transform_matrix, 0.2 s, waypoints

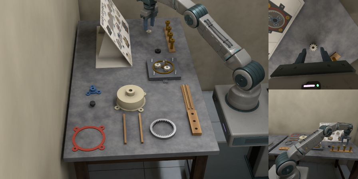R 474 -561 48, 0 0 -100, -69 -73 0, 50. Base. Camera 657 1277 1161, -4 -75 -66, -100 5 0
matrix: 0.725 -0.688 -0.002 0.474 -0.688 -0.725 -0.004 -0.561 0.001 0.004 -1.000 0.048; gripper: 0.050
base: 0.000 0.000 0.000

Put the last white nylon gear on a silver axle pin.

matrix: 0.725 -0.688 -0.002 0.475 -0.688 -0.725 -0.004 -0.561 0.001 0.004 -1.000 0.030
